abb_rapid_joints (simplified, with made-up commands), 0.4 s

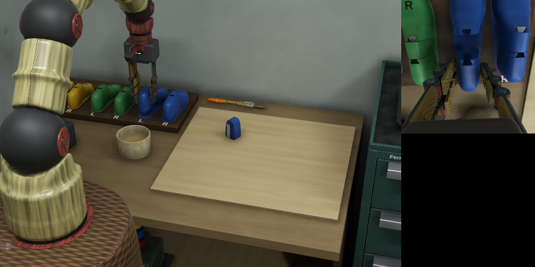R joints -4 41 24 65 0 49 5, 747 57 865, 0 0 -100, -1 -100 0, 38. Torso joints 228. Base. Camera -886 -600 1822, 81 24 -53, 27 -96 -2
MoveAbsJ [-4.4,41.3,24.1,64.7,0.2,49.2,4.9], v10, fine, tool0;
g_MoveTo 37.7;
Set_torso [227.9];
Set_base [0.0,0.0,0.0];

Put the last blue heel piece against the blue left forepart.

MoveAbsJ [-4.5,42.4,24.4,64.2,0.2,48.4,5.5], v40, fine, tool0;
g_MoveTo 28.6;
Set_base [0.0,0.2,0.0];
